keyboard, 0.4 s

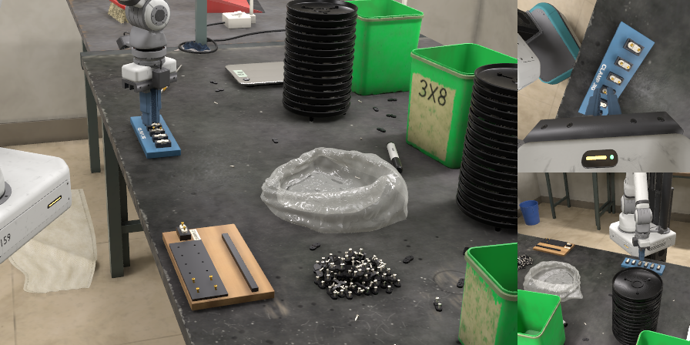R -208 571 1508, 0 100 0, 65 0 76, 12. Camera 1385, 1 42 91, 100 -3 0

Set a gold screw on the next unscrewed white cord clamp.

> d19 r25 s64 q1
